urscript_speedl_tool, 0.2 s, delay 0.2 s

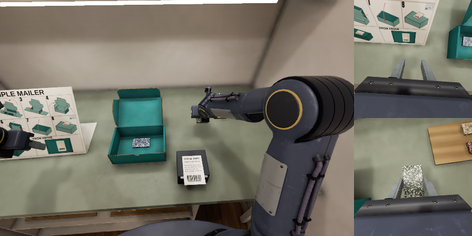R 117 544 539, 0 82 58, 100 0 0, 49. L -472 446 297, -3 91 41, 100 0 6, 40. Base. Head -4 46. Camera 1505, 0 72 69, 100 0 0

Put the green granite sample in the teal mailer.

speedl(in_tool([-0.138, -0.197, -0.120, 0.04, 0.00, -0.05]), a=5) # right
rq_move(185) # right
speedl(in_tool([0.000, -0.002, 0.001, 0.00, 0.00, 0.00]), a=5) # left
rq_move(162) # left
set_base([0.000, 0.000, 0.00])
set_head([0.00, 0.00])
